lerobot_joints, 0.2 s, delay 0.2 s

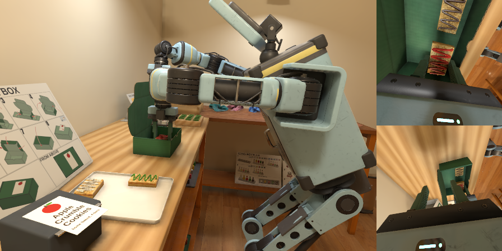R joints 141 32 -98 72 -61 84 -48, 610 -163 230, 4 33 -94, -100 3 -3, 54. L joints 123 22 -94 93 93 -88 -20, 518 68 65, -1 0 -100, -100 2 1, 47. Torso joints 364. Base. Camera 287 994 326, 13 -97 -22, -99 -15 5
{"right_j1.pos": 140.6, "right_j2.pos": 32.2, "right_j3.pos": -97.9, "right_j4.pos": 72.2, "right_j5.pos": -61.1, "right_j6.pos": 84.1, "right_j7.pos": -48.5, "right_grip.pos": 49, "left_j1.pos": 122.6, "left_j2.pos": 21.9, "left_j3.pos": -93.5, "left_j4.pos": 93.1, "left_j5.pos": 92.5, "left_j6.pos": -87.5, "left_j7.pos": -19.9, "left_grip.pos": 43, "t1.pos": 363.8, "forward.pos": 0.0, "left.pos": 0.0, "turn_left.pos": 0.0}

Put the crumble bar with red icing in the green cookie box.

{"right_j1.pos": 140.6, "right_j2.pos": 32.2, "right_j3.pos": -97.8, "right_j4.pos": 72.2, "right_j5.pos": -61.1, "right_j6.pos": 84.2, "right_j7.pos": -48.5, "right_grip.pos": 49, "left_j1.pos": 120.0, "left_j2.pos": 21.6, "left_j3.pos": -96.4, "left_j4.pos": 92.6, "left_j5.pos": 89.8, "left_j6.pos": -83.7, "left_j7.pos": -19.9, "left_grip.pos": 39, "t1.pos": 363.6, "forward.pos": 0.0, "left.pos": 0.0, "turn_left.pos": 0.0}
